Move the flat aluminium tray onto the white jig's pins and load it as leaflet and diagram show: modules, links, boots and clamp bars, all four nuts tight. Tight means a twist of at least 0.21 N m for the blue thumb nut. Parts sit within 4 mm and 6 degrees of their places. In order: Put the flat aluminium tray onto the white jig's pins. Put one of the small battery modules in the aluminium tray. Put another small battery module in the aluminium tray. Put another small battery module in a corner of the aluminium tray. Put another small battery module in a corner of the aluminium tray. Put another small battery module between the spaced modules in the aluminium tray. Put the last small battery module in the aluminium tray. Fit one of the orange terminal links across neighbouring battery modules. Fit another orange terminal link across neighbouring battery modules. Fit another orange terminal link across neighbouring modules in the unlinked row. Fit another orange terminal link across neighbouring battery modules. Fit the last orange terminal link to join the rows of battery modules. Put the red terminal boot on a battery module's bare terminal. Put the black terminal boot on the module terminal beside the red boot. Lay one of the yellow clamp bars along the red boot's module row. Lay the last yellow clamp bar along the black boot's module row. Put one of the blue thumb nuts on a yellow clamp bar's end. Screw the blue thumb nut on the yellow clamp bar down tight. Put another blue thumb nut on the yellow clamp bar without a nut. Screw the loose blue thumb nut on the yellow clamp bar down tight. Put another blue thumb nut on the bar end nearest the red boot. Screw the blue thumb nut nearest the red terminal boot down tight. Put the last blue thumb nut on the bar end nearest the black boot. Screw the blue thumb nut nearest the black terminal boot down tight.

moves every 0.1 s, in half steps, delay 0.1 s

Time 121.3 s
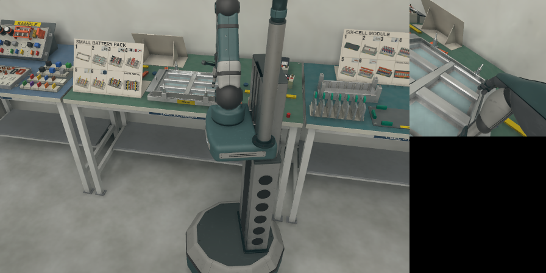C539 R510747681481598504521500598096t515488623i522605624m504604625e520622603

hold
B502500498
B507500495
B515500490
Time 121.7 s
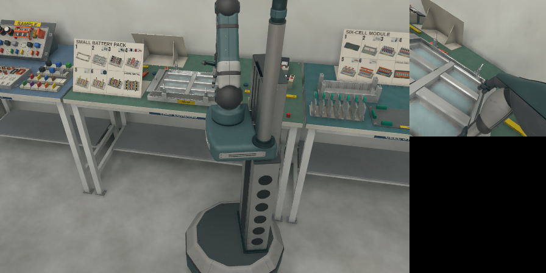C539 R510747681481598504521500598096t515488623i522605624m504606625e519622603

B522500486
B528499481
B534499477
B541499475
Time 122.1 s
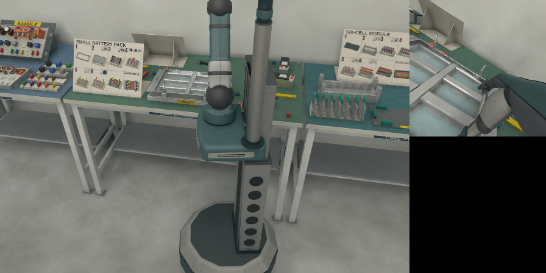C539 R504747682481598505526500596096t515488623i522605624m504606625e509622603

B547499472
B552498468
B556498465
B560498464
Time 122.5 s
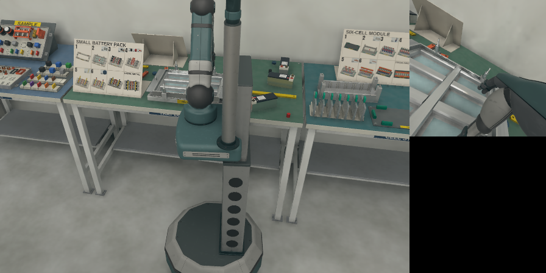C539 R495747683482598507534500594096t515488623i522605624m504606625e496622604

R500500500 B564498461
B567497459
B570497457
B571497458
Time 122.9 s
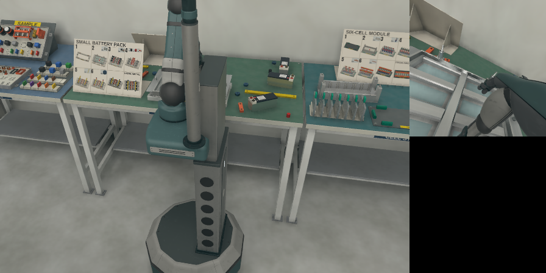C539 R480747688483598509547500588096t515488623i522605624m504606625e467622610

B571497457
B572497456
B572497457
B571497457
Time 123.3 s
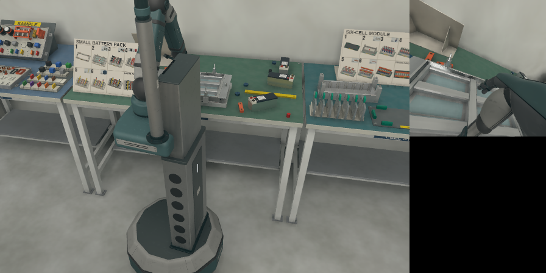C539 R466747694484598512558500581096t515488623i522605624m504606625e443622619

B568497458
B566497460
B563497462
B560498465
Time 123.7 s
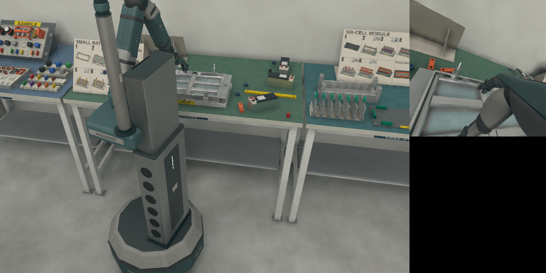C539 R454747702486598514568500573096t515488623i522605624m504606625e422622630

B555498468
B550498469
B545498473
B539499478
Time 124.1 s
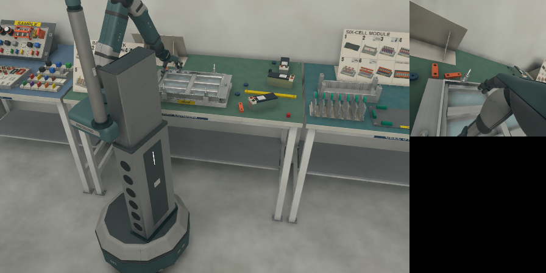C539 R446747708487598515574500567096t515488623i522605624m504606625e410622638

B533499481
B527499484
R500500500 B520499488
B513499493
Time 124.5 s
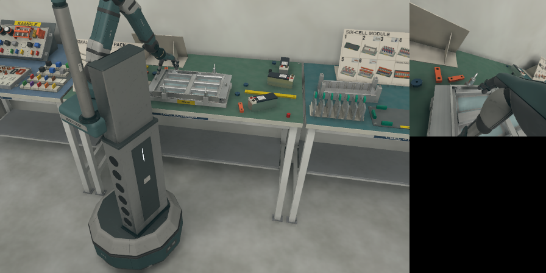C539 R440747714488598515578500562096t515488623i522605624m504606625e398622647

B506499496
hold
hold
B500500500
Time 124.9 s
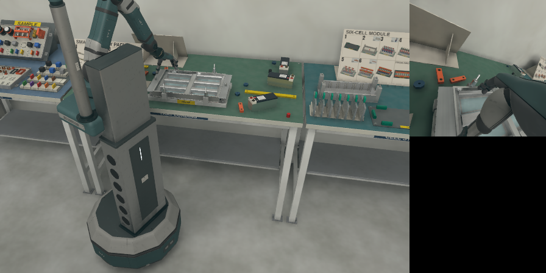C539 R439747714488598516578500562096t515488623i522605624m504606625e397622648

hold
hold
hold
hold
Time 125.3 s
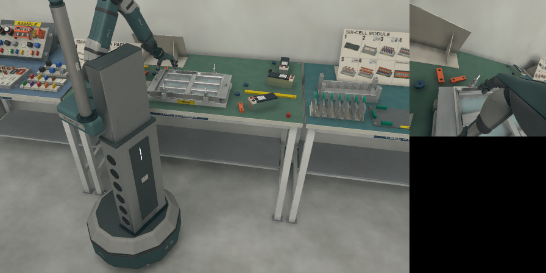C539 R439747714488598516578500562096t515488623i522605624m504606625e397622648

hold
hold
R500468500t500511502i500492501m500494500
R500434500t500517502i500485501m500488500
R498408499t500515501i500486501m500488500
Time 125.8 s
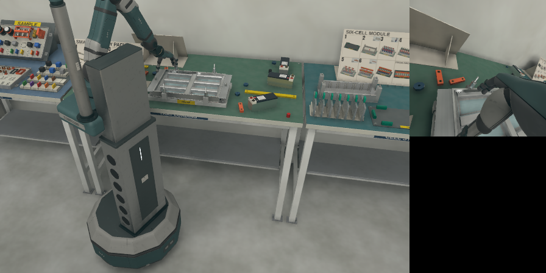C539 R439743714488598516578500562094t515493624i521600625m504603625e396621646

R495398507500498500500t500504500i500496500m500488500
R482408530500492500500t500503500i500497500m500495500
R465428553500486500500t500500499i500501500m500501500
R451458575500482500500t500506500i500497500m500501500
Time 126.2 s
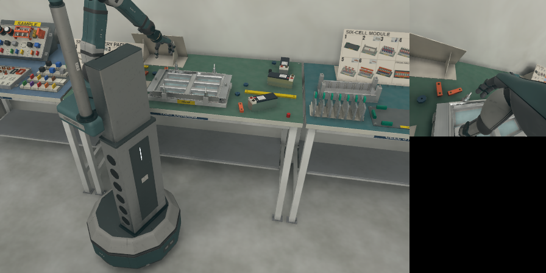C539 R436721720487598515575499566072t515504625i521590626m504591625e385614634

R440486591499478502500t500501500m500498500
R436500596499478502500t500505500i500496500m500496500
R434500597500478500500t500499500i500499500
R433500594502480501500m500499500
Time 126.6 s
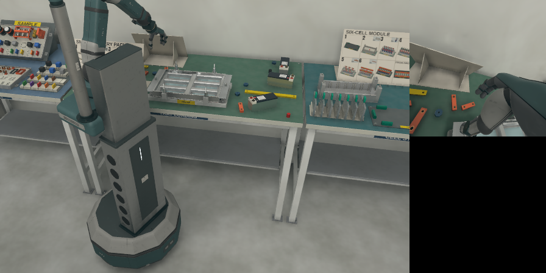C539 R423719739485598512563500578066t515507624i521588626m504589625e385617643

R433502594502482501500i500501500
R429502593502482501500
R424502589502482501500t500499500
R417502580502482501500
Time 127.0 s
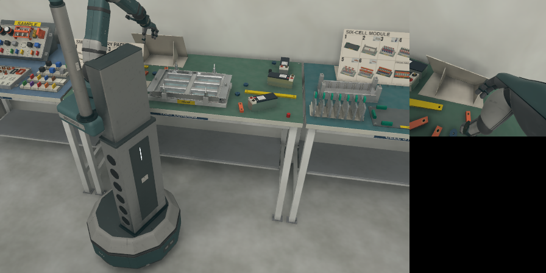C539 R411719757483598510553501585068t515506624i521588626m504589625e385621652

R410502571502480501500
R403502564502480501500
R401500559502482501500
R402500557502482501500
